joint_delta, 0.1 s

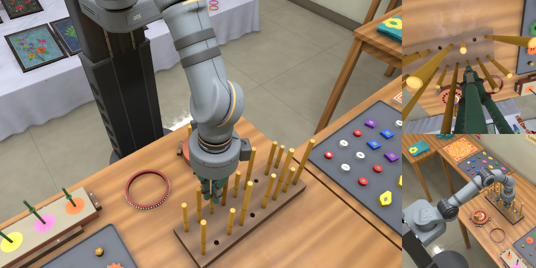R joints 34 -24 63 78 -12 44 -46, 630 -171 123, 1 0 -100, 42 -91 1, 11. Torso joints 863. Base. Camera 879 -428 752, -49 44 -75, 67 74 -1

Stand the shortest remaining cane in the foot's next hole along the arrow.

R500500500500500500500497
